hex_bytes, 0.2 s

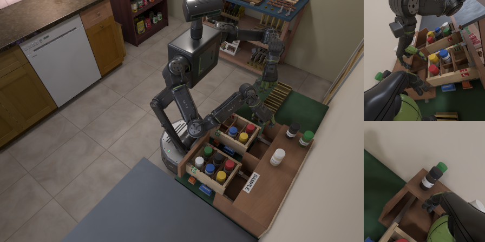R 409 998 760, 6 100 5, 85 -2 -52, 73, tips 15 3 125, 24 90 126, 6 90 125, -10 41 62, -22 39 58. L 442 949 963, -1 100 -1, 22 1 98, 49, tips 15 -15 124, 24 -79 125, 6 -79 125, -10 -40 66, -22 -39 59. Base. Camera 1213, 0 79 61, 100 1 0

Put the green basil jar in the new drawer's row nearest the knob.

82599467D7808C49773FF8008008008008008008008008008017FF8128008008008008008008008008007E0800800800800800800800800800800800800800800800800800800
